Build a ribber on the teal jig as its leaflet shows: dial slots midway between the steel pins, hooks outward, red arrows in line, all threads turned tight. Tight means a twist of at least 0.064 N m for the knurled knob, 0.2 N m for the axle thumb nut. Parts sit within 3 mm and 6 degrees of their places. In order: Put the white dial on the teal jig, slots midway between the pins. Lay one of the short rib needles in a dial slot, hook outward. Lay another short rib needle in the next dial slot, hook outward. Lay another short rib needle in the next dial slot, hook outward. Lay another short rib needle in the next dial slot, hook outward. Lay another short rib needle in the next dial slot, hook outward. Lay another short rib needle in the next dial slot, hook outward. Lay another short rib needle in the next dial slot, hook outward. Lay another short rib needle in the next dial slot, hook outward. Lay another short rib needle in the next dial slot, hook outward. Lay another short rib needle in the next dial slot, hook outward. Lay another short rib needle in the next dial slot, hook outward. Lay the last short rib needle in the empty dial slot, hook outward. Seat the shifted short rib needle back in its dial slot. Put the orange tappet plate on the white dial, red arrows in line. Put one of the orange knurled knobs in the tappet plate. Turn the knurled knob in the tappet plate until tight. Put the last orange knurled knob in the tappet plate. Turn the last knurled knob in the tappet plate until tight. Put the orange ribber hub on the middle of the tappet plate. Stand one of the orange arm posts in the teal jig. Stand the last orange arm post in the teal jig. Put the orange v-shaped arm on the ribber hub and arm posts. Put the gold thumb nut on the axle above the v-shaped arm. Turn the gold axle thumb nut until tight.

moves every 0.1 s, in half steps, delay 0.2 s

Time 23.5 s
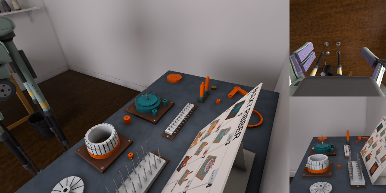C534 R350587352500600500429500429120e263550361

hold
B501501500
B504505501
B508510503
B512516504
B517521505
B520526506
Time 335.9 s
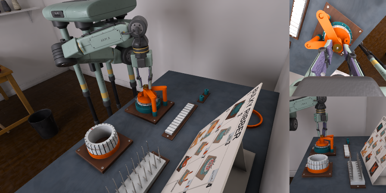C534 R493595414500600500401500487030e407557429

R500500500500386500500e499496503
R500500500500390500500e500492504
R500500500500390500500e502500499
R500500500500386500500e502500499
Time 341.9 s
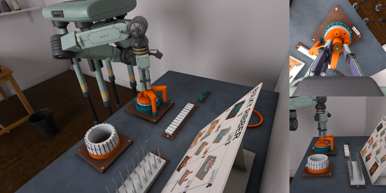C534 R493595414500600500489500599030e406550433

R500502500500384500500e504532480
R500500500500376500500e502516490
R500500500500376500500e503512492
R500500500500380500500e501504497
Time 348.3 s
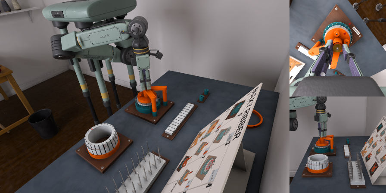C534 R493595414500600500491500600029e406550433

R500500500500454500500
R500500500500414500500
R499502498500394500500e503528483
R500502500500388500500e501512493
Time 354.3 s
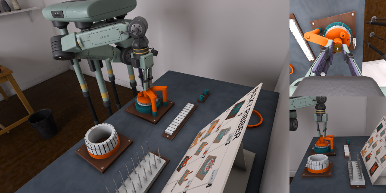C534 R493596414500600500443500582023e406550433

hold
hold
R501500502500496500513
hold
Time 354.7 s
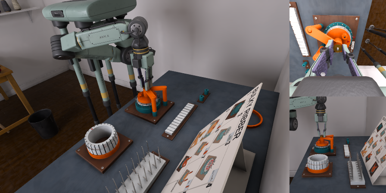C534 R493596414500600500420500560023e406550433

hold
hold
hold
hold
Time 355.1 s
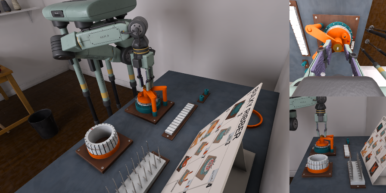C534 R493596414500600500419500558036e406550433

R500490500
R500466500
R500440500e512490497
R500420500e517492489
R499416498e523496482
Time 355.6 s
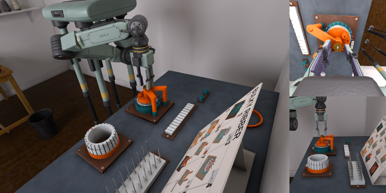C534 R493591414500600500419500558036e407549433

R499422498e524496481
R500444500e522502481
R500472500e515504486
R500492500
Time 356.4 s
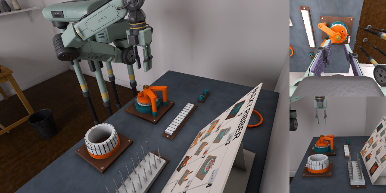C534 R493572414500600500419501558036e412549429

hold
hold
hold
hold
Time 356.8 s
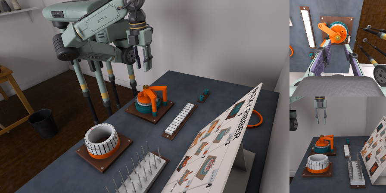C534 R493572414500600500419500558036e412549429

hold
hold
hold
hold
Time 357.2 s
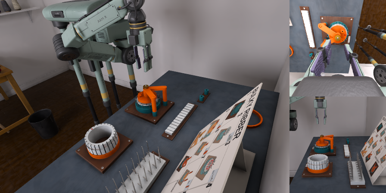C534 R493573414500600500419500558036e412549429

done
